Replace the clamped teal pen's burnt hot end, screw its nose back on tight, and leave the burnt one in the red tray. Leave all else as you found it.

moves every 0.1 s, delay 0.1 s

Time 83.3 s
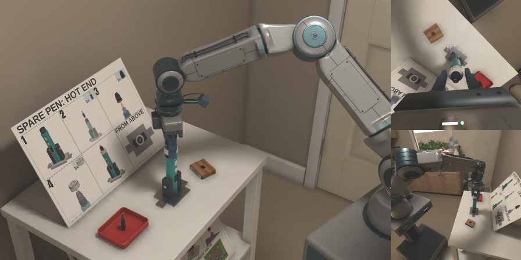C536 R486746565500600500539500408043e572669575

R501501500500439500500
R500501500500439499500
R500500500500439499500e499515513
R500500500500438500500
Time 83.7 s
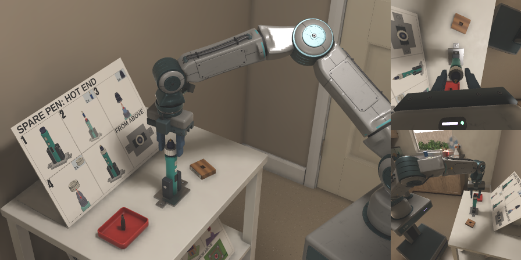C536 R486746565500600500596500472043e572675580

R500501500499438500500
R501500500500439500500e499516511
R500500500500452500500
R500501500500475500500
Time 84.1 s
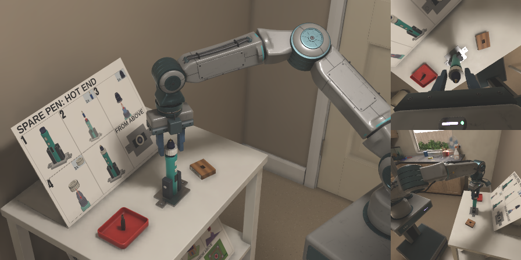C536 R486746565500600500584500555043e571681585

R500500500
hold
hold
R500500500500500500460
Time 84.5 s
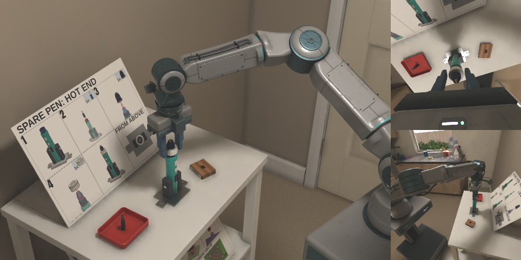C536 R486746565500600500576500565043e571682585

R500500500500500500460
R500500500500500500460
R500500500
R500500500500513500500
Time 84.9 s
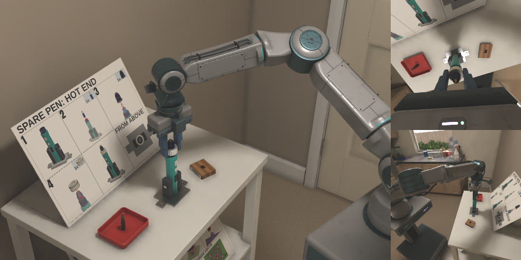C536 R486746565500600500576500565033e571681585

R500500500500537500500
R500500500500555500500
R500500500500561500500e501486490
R500500500500561500500
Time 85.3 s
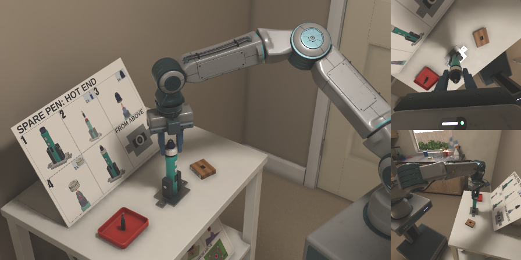C536 R486747565500600500600500504033e572677582

R500499500501561500500e501487489
R500499500501561500500
R500499500501562501500
R500499500501562501500
